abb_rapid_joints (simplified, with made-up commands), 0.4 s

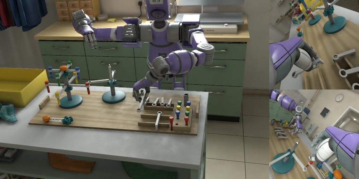R joints 150 111 -78 123 121 -72 -15, 347 -351 304, 31 21 -93, 76 53 37, 22, tips 15 29 124, 24 66 126, 6 65 126, -10 40 66. L joints 116 20 -82 71 108 -66 -43, 576 -30 107, 2 0 -100, -2 100 0, 6, tips 15 -37 124, 23 -57 126, 6 -58 125, -10 -42 57. Torso joints 382. Base. Camera 1936 301 934, -85 -23 -48, -21 97 -9
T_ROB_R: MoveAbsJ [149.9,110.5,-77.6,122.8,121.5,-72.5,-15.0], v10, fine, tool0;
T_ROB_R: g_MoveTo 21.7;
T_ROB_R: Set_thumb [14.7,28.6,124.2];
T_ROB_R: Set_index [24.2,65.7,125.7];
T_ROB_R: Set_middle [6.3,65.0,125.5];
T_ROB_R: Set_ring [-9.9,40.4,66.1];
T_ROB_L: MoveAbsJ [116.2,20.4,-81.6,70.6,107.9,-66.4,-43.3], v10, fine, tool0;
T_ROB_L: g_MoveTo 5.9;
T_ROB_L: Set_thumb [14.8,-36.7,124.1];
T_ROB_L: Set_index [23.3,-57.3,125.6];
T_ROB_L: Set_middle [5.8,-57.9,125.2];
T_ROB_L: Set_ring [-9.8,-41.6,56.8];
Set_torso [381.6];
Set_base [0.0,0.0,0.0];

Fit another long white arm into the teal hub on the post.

T_ROB_R: MoveAbsJ [149.8,110.6,-77.8,122.9,121.5,-72.4,-15.2], v10, fine, tool0;
T_ROB_R: g_MoveTo 22.0;
T_ROB_R: Set_thumb [14.8,28.7,124.2];
T_ROB_R: Set_index [24.2,65.8,125.7];
T_ROB_R: Set_middle [6.7,65.4,125.5];
T_ROB_R: Set_ring [-9.8,40.2,65.3];
T_ROB_L: MoveAbsJ [120.0,17.5,-84.6,79.3,103.6,-60.8,-26.9], v200, fine, tool0;
T_ROB_L: g_MoveTo 0.0;
T_ROB_L: Set_thumb [17.0,-55.7,116.9];
T_ROB_L: Set_index [21.6,-47.0,121.6];
T_ROB_L: Set_middle [5.4,-48.8,121.2];
T_ROB_L: Set_ring [-9.8,-41.5,56.8];
Set_torso [382.5];
Set_base [0.1,0.0,0.0];
